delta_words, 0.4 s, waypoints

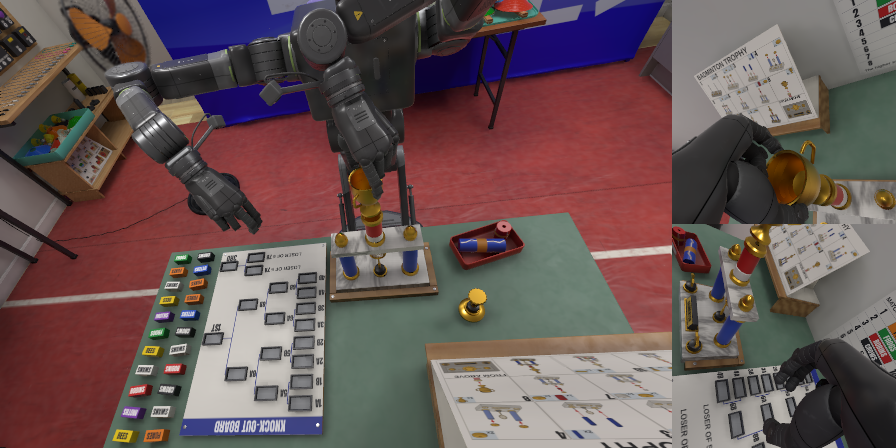R -292 508 410, 1 100 0, 76 -1 -64, 38, tips 15 20 124, 23 73 125, 6 73 125, -10 40 66, -21 39 59. L -20 404 381, 0 100 0, -48 0 88, 35, tips 15 -12 124, 15 -79 125, 6 -45 63, -10 -43 56, -22 -42 51. Base. Camera 1641, -15 80 59, 98 18 0

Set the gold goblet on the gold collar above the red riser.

R right 0 tipaway 0 close 1t500500500i500500500m500500500r500500500l500500499 L down 2 near 2 cw 1 close 15t501477497i502523496r500500500l500500500
